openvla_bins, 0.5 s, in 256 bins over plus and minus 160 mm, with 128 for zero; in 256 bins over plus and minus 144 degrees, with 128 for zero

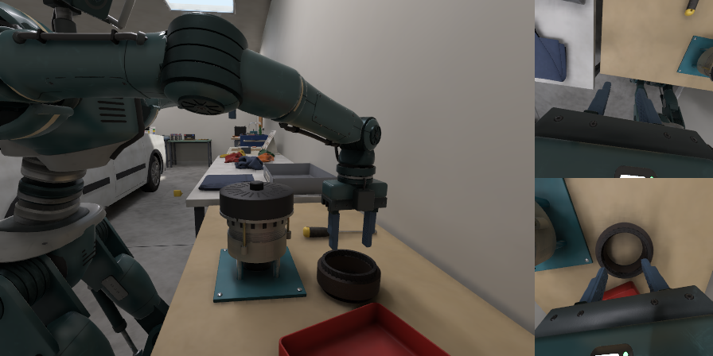R 164 125 517, 0 98 20, 98 -3 17, 60. L -124 -222 929, 0 98 19, 4 19 -98, 45. Base. Camera 327, 0 -98 -19

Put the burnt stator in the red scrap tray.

130 156 139 128 128 128 139 128 128 128 128 128 128 104 128 128 128
